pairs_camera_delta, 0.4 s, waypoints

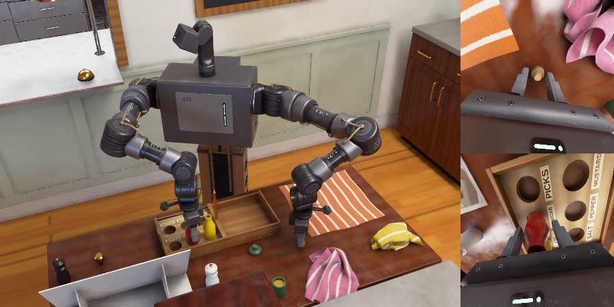R -136 280 1697, 4 82 58, -32 -54 78, 58. L 255 307 1712, 5 81 58, -19 58 -79, 35. Base. Camera 1272, -4 -82 -57

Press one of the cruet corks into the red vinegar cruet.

R: position x=-2 y=-35 z=-25 rotation rx=-0.1 ry=+0.1 rz=+0.1 | L: position x=-1 y=+0 z=+0 grip=-6 | base forward=+0 left=+0 turn_left=+0.0
